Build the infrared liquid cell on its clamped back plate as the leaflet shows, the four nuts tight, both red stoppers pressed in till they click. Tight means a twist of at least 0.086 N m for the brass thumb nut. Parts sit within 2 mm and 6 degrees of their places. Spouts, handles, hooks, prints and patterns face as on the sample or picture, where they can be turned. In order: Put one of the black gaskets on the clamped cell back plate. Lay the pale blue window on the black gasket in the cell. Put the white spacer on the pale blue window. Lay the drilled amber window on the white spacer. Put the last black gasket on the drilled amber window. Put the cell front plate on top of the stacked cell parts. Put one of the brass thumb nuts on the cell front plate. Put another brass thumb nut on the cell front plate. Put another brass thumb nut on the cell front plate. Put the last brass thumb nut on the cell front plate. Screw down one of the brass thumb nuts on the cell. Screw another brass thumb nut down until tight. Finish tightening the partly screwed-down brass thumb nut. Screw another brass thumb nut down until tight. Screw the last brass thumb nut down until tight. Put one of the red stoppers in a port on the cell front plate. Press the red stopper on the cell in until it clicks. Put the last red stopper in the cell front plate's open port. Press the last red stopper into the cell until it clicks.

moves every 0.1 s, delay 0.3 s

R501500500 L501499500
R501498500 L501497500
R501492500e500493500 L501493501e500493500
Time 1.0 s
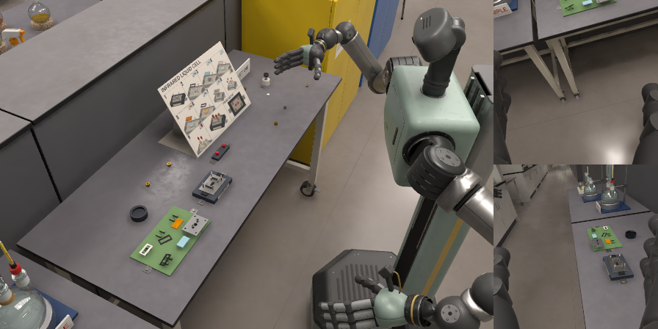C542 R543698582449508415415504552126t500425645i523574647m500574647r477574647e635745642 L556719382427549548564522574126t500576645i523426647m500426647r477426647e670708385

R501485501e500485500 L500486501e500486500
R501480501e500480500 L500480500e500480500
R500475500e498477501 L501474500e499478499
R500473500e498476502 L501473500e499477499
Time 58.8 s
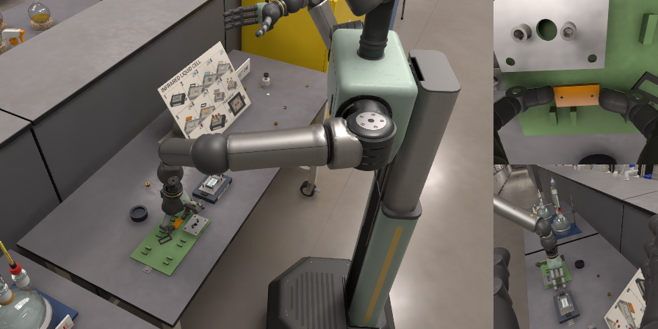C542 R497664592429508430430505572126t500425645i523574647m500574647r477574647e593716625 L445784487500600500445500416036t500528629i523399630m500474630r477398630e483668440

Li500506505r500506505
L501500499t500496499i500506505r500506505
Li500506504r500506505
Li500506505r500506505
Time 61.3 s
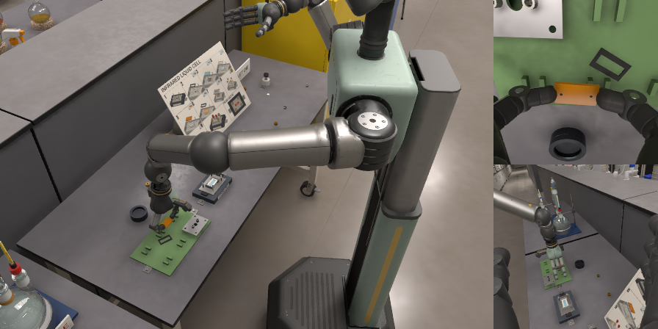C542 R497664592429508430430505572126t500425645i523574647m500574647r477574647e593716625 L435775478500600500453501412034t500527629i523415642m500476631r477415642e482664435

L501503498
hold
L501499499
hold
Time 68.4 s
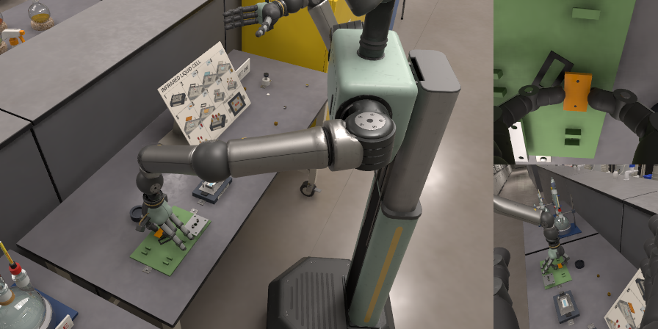C542 R497664592429508430430505572126t500425645i523574647m500574647r477574647e593716625 L432782476501600500410501544019t500520629i523398630m500484630r477399631e483671438

Li500507505
Li500507505r500503502
L502499499i500506504
L502497499i500505503
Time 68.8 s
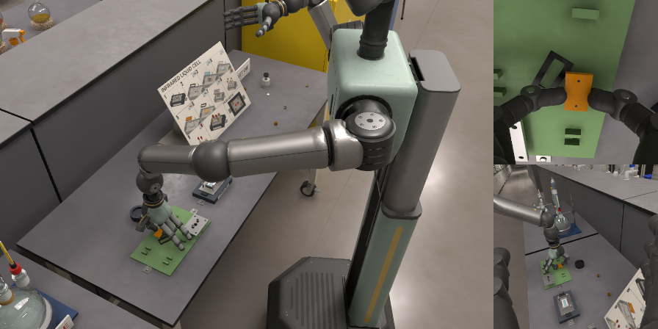C542 R497664592429508430430505572126t500425645i523574647m500574647r477574647e593716625 L432781476501600500410501544017t500520629i523405636m500485630r477406636e483671438

L501495499
L500493499t500496499
L501493499i500503501
L501493499
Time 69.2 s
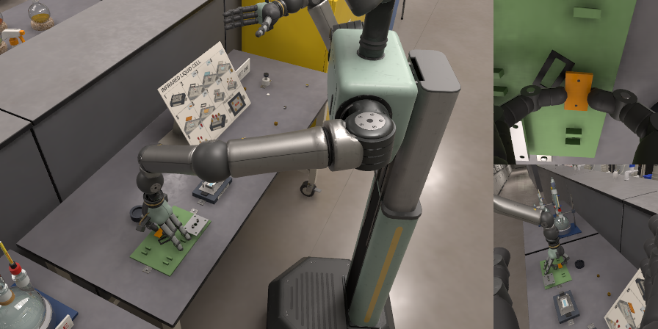C542 R497664592429508430430505572126t500425645i523574647m500574647r477574647e593716625 L432781476501600500410501544017t500519629i523413640m500485630r477411640e483671437

hold
hold
L501499500
hold
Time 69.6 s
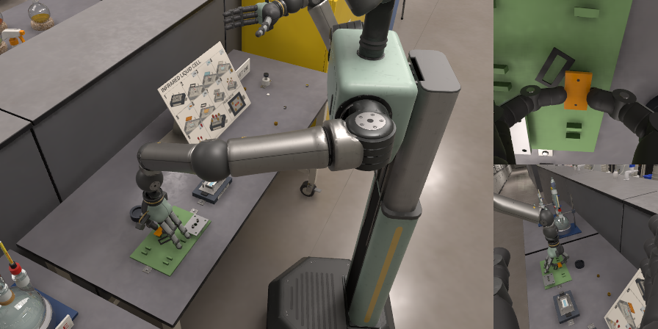C542 R497664592429508430430505572126t500425645i523574647m500574647r477574647e593716625 L432779476501600500410501544017t500519629i523416642m500484631r477411640e483669437

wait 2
L502491500
L504483502
L510477511
L518475522
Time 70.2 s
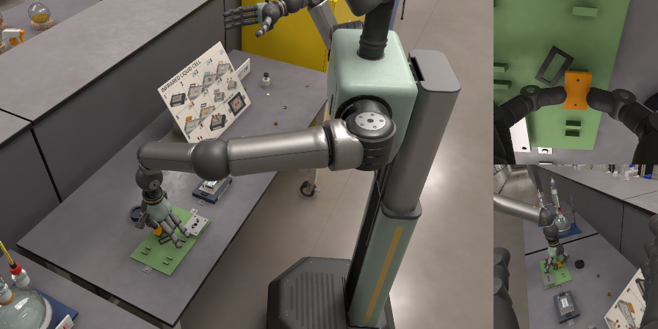C542 R497664592429508430430505572126t500425645i523574647m500574647r477574647e593716625 L432778476501600500410501544017t500519629i523416642m500484631r477411640e483669437

L525482533
L531490541
L534496544
L533498544
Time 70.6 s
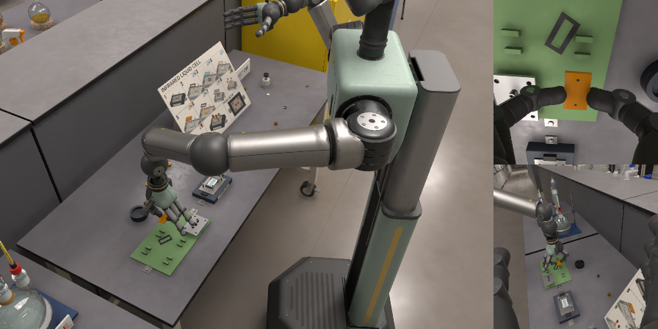C542 R497664592429508430430504572126t500425645i523574647m500574647r477574647e593716625 L437768483500600500410500544017t500519629i523416642m500484631r477411640e482664435

L534499544
L534499544501500500500
L534500544e503503533
L533502542
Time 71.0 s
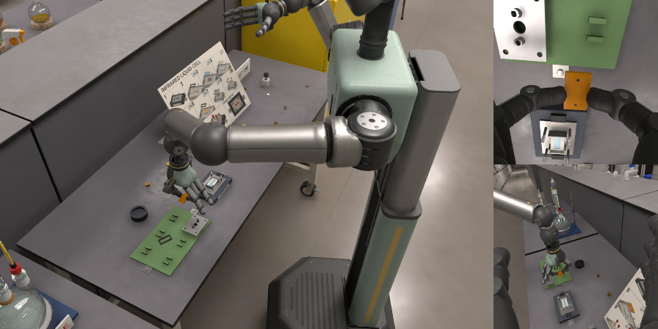C542 R497664592429508430430505572126t500425645i523574647m500574647r477574647e593716625 L453767506500600499410500544017t500519629i523416642m500484631r477411640e482664446

L529507537
L523513530
L514516518
L506516506
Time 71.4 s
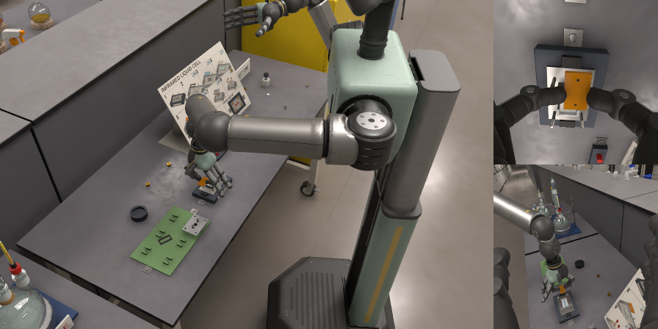C542 R497664592429508430430505572126t500425645i523574647m500574647r477574647e593716625 L466769524500600500410500544017t500519629i523416642m500484631r477411640e484666460

L502509500
hold
hold
L501499499
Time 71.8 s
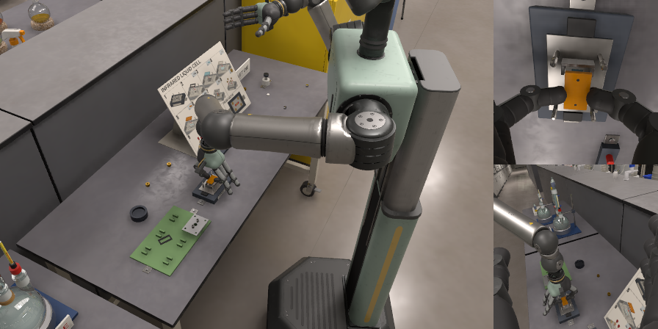C542 R497664592429508430430505572126t500425645i523574647m500574647r477574647e593716625 L470775529500600500410500545017t500519629i523416642m500484631r477411640e486670465

hold
L501501499
L501502499501500499500
L501502499
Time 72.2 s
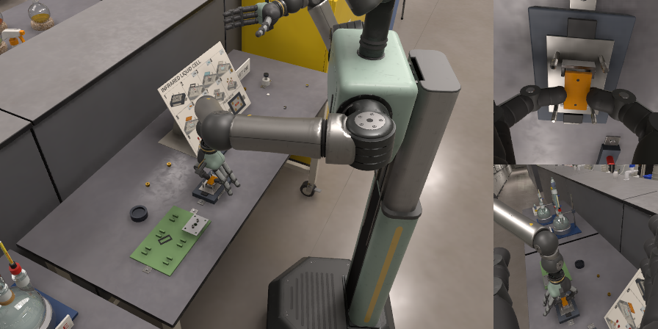C542 R497664592429508430430504572126t500425645i523574647m500574647r477574647e593716625 L470775529500600500410500545017t500519629i523416642m500484631r477411640e486671465

L501503499
L502503499
L501503499
hold
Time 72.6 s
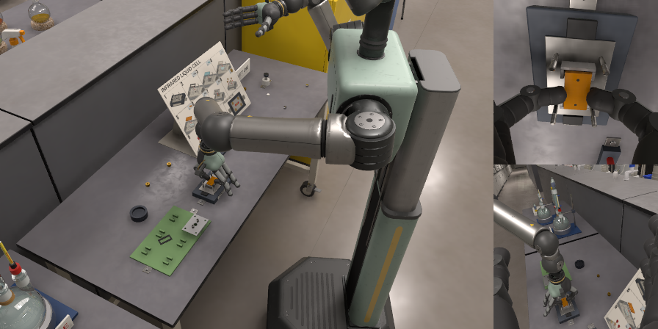C542 R497664592429508430430505572126t500425645i523574647m500574647r477574647e593716625 L470776529501600501410501545017t500519629i523416642m500484631r477411640e486672465

hold
L501499499
hold
hold
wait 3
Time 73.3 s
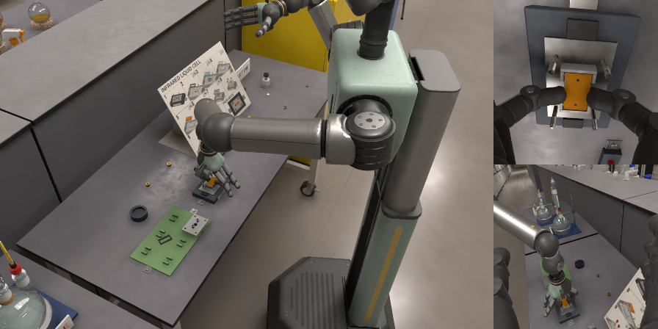C542 R497664592429508430430505572126t500425645i523574647m500574647r477574647e593716625 L470777529501600501410501545017t500519629i523416642m500484631r477411640e486672465

Lt500498499m500502499r500498499
Lt500500499m500501500r500499500
Lt500501500m500499500
hold
Lt500502500m500498500
Lt500503500i500496498m500496500r500496497
Lt500504500i500490494m500495500r500491493
Li500488493r500492494
Li500489492
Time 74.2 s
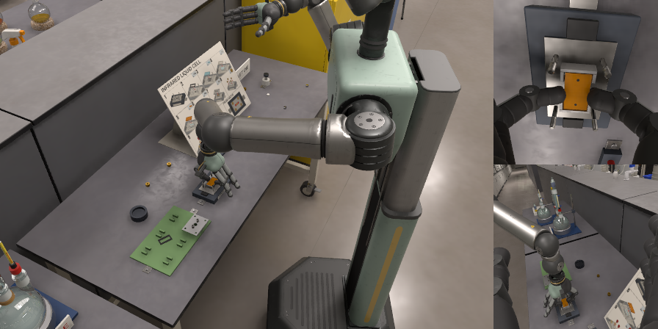C542 R497664592429508430430505572126t500425645i523574647m500574647r477574647e593716625 L470777529501600501410501545018t500519629i523416642m500483631r477412641e486672465

Li500490493r500489491
Li500493494
hold
L501498498i500499499r500493494
